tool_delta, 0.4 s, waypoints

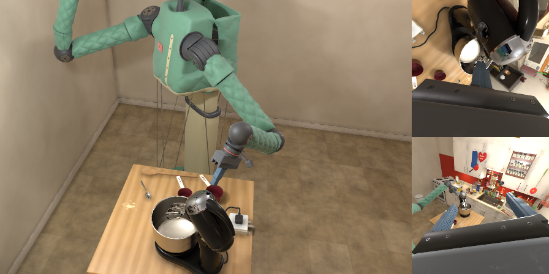R -504 470 1520, 38 7 -92, -84 -38 -37, 110. L 92 930 854, -40 84 -38, -69 -54 -48, 0. Camera 1309, 4 64 77, 100 -6 0

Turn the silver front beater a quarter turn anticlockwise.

R500499499500500500500 L430472571486517523500
